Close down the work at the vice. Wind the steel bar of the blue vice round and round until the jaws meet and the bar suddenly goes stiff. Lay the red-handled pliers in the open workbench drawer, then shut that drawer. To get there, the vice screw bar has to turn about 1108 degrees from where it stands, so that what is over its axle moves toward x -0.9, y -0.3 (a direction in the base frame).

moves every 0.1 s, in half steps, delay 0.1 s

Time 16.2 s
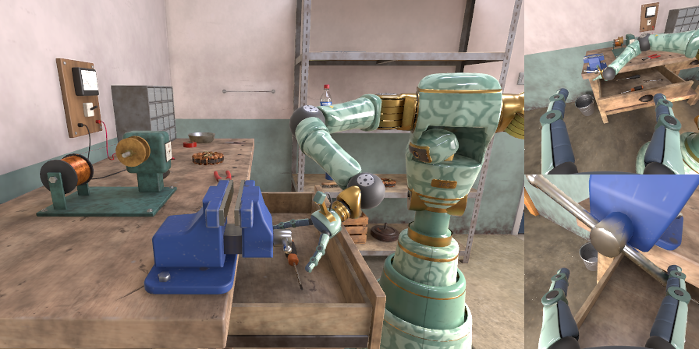C516 R513567366420548464450479584083t500450596i500562590e527519437 L630502378403521513516517597083t500550596i500451597e687552389

R501534404i500491506
R503494397i500483511
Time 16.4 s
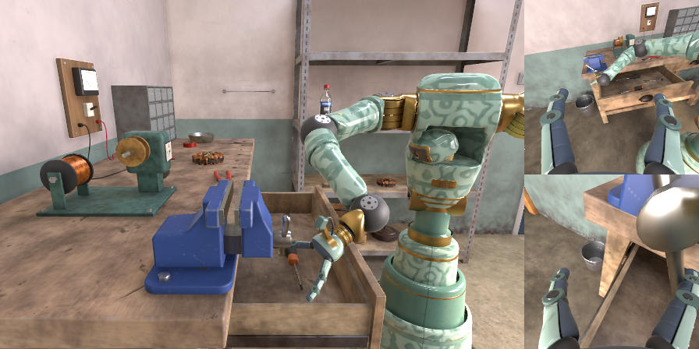C516 R513573357420548465450479584083t500450596i500570583e533524430 L631502378403521513516517597083t500550596i500451597e687552389

R503456405i500476516
R502420425i500471517
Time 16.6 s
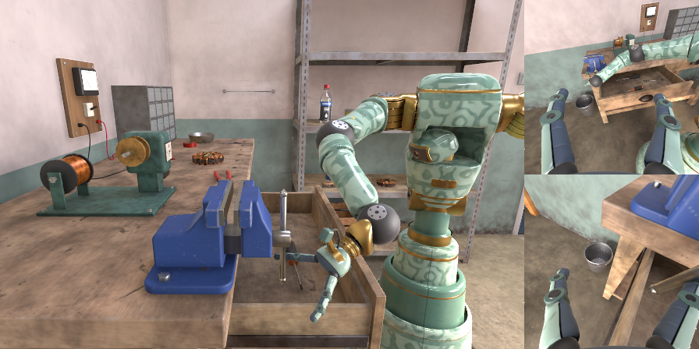C516 R513572347420549465451481585083t500450596i500570582e541526422 L631502378403521513516517597083t500550596i500451597e687552389

R498394456i500468517
R494386503i500470513
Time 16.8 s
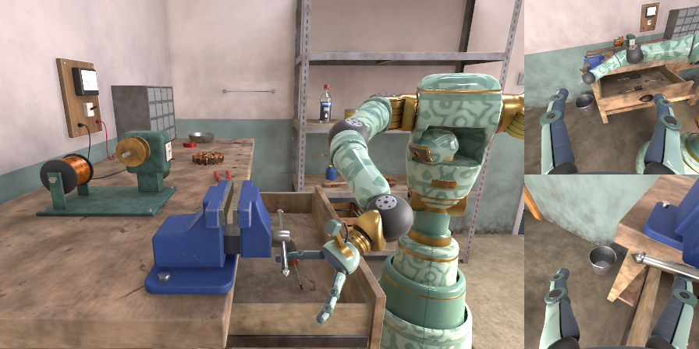C516 R513563339420548464451482585083t500450596i500555593e547525417 L631502377403521513516517597083t500550596i500451597e687552389

R496404549i500491503 L500498508
R495426583i500505499e429440565
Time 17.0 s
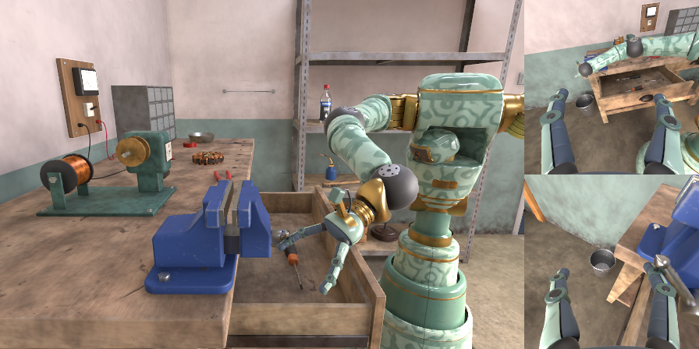C516 R513552341420548464450481584072t500450596i500534601e544518417 L631502377403520513516517597083t500550596i500451597e687552389

R496460602i500515497e432462576 L500498506
R492500610i500521495
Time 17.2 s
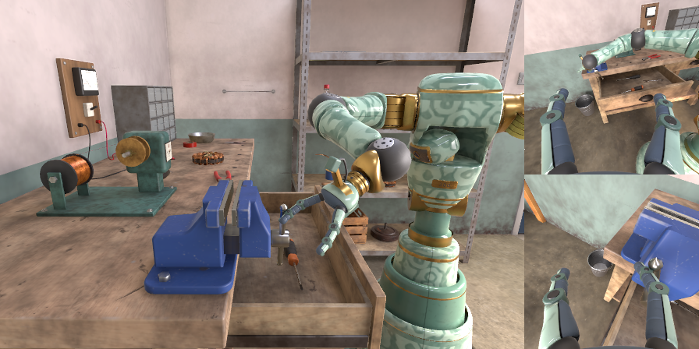C516 R513545350420548463449481584067t500450596i500529602e536511425 L631502378403520513516517597083t500550596i500451597e687552389

R490540601i500525493
R489578580i500528491
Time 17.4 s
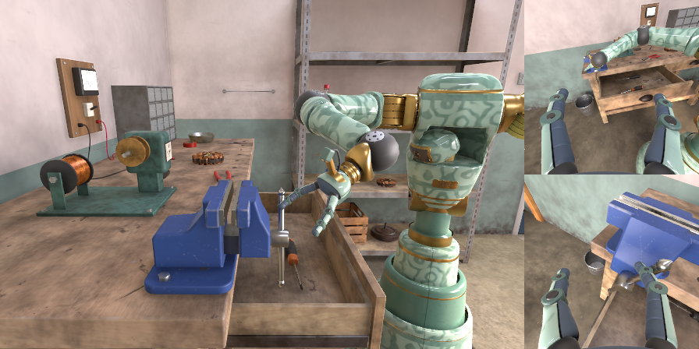C516 R513546361420548463449480584069t500450596i500530602e529510434 L631502378403520513516517597083t500550596i500451597e687552389

R491602546i500529489
R496608504i500523488
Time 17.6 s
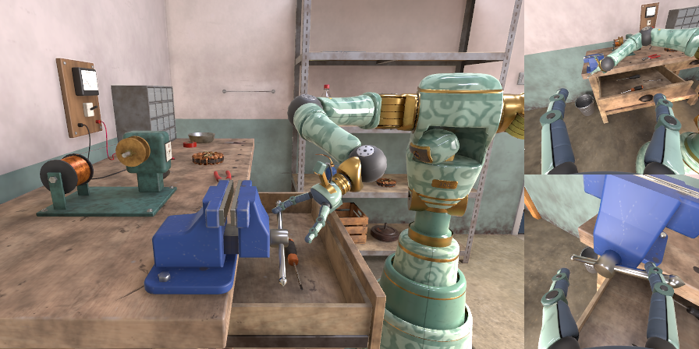C516 R512555368420548464450480584083t500450596i500545599e526513440 L631502378403520513517517597083t500550596i500451597e687552389

R500598465i500513492
R503578432
